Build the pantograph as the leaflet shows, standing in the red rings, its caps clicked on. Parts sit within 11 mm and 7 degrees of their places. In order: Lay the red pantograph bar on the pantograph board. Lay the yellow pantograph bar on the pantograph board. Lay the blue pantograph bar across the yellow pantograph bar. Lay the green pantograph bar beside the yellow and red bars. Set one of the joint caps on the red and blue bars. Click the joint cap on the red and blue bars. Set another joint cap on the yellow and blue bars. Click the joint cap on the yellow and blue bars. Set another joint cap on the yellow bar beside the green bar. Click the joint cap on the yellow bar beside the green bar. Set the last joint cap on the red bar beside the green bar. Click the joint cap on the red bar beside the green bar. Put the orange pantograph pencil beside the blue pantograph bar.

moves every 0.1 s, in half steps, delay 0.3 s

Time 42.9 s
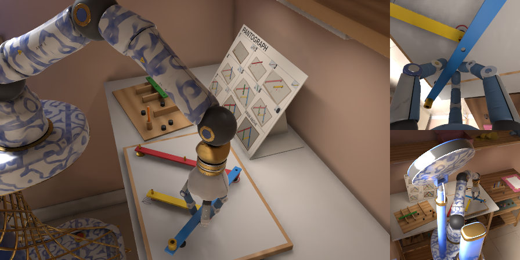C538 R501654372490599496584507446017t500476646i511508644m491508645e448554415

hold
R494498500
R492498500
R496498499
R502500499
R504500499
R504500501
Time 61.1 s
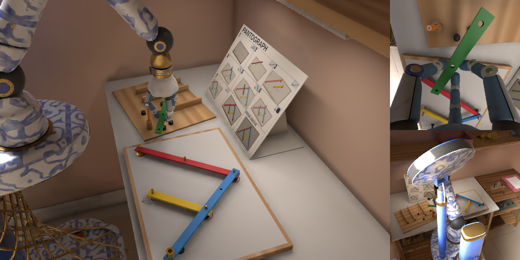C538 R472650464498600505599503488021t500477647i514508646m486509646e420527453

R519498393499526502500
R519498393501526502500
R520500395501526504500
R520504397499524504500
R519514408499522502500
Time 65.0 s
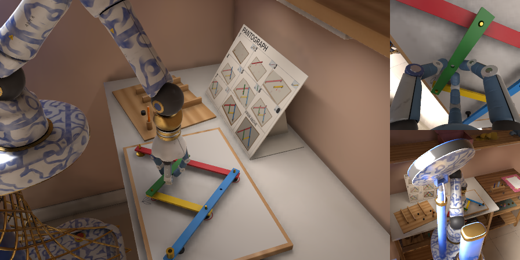C538 R479661411496600505583506445021t500477647i514508646m486509646e436536431

R500502500t500499500i501500500m499500500
Rt500499500i502501500m499501500
Rt500499499i502501500m498501500
Rt500498499i503501500m497501500
Rt500495499i507503500m493503500
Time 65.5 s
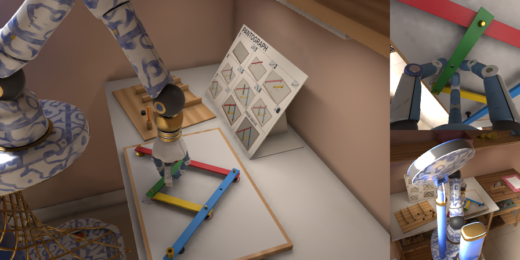C538 R479662411495600503583506445023t500475647i514509646m486509646e436537432

Rt500496500i507503500m492503500
Rt500499500
Rt500502500i503502501m497502501
hold
hold
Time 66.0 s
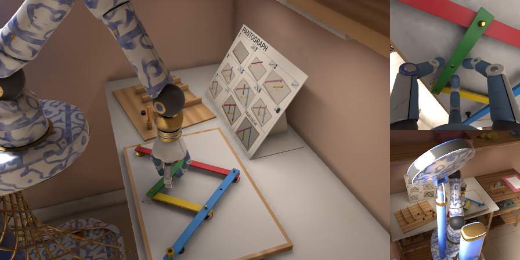C538 R479662411495600503583506445037t500471647i522512646m478513646e436537432

hold
R498480509t500502500i497498500m503498500
R495460522498502501500i497498499m503498499
R490458554498506501500t500505498i493496497m507495497
R484468587498510499500t500501500i499500500m500499500
R480474605498512499500t500502499i497498499m503498499
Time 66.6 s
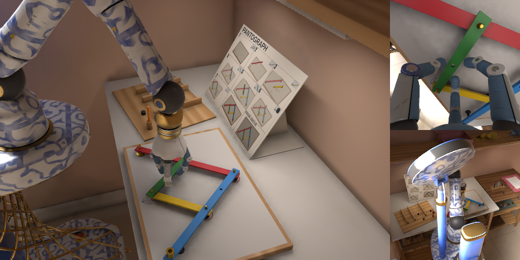C538 R479658414495600503583505444034t500474646i521512647m479513647e434534434

R479476609499512498500t500500501i502501501m498501501
R479480609499512498500i499499500m501500500
R479484609499512498500t500504499i495497498m505497498
R479488609499512498500t500501500i500500501m501500500
R479490609499512498500i502501501m498501501
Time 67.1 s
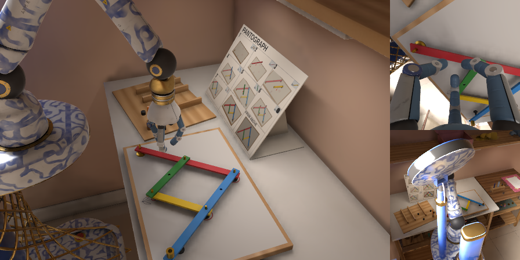C538 R474651441497600501576503436029t500476646i519511646m481511646e422527448

R479498609499512498500
R482508602499512498500t500499501
R486530580499510498500
R490548554499506498500
R495548528502504499500
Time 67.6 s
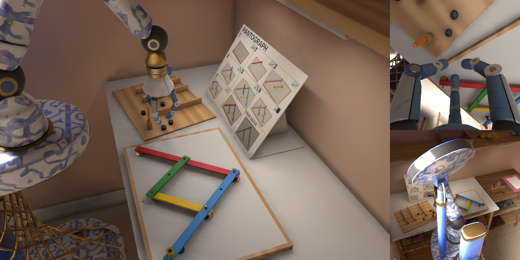C538 R468650470499600500569500427029t500477646i519511646m481511646e414527462

R498538509
R498522501
hold
hold
hold
